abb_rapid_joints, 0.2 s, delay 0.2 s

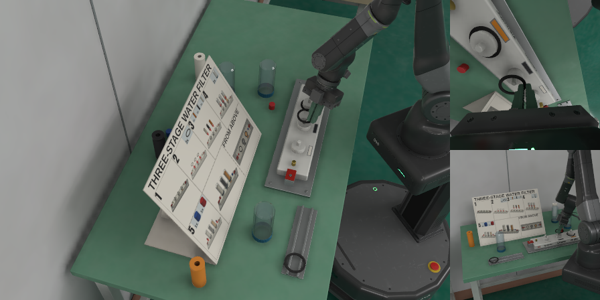R joints 39 32 116 38 28 -93, 333 -204 97, 30 12 -94, -37 93 0, 4. Torso joints 509. Base. Camera 989 609 1248, -25 -56 -79, -91 41 -1
MoveAbsJ [38.6,32.0,115.6,37.7,27.7,-93.0], vmax, fine, tool0;
g_MoveTo 3.8;
Set_torso [508.9];
Set_base [0.0,0.0,0.0];

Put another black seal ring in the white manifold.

MoveAbsJ [38.2,32.0,115.7,37.6,27.3,-92.6], vmax, fine, tool0;
g_MoveTo 0.2;
